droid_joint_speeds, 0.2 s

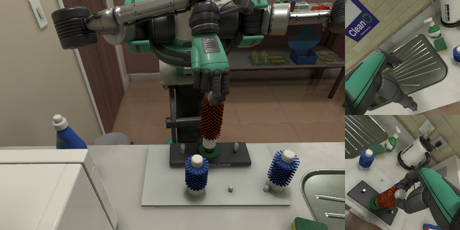R joints 116 30 -80 109 -105 93 -107, 474 -7 234, 0 -1 -100, 100 8 0, 20, tips 15 30 125, 24 64 125, 6 64 125, -10 41 60, -21 41 54. L joints 110 66 -61 94 81 -96 25, 518 354 322, 0 0 -100, -100 0 0, 96, tips 15 12 123, 21 -106 124, 4 -106 125, -13 -107 122, -28 -104 102. Torso joints 227. Camera 909 -119 546, -76 2 -64, 6 100 -4

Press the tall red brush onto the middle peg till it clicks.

[-0.04, 0.03, -0.03, 0.06, -0.04, -0.03, 0.04, 0.95, 0.000, 0.000, 0.000, 0.000, 0.000, 0.000, 0.000, 0.000, 0.000, 0.000, 0.000, 0.000, 0.000, 0.000, 0.000, 0.00, 0.00, 0.00, 0.00, 0.00, 0.00, 0.00, 0.00, 0.000, 0.000, 0.000, 0.000, 0.000, 0.000, 0.000, 0.000, 0.000, 0.000, 0.000, 0.000, 0.000, 0.000, 0.000, 0.000]
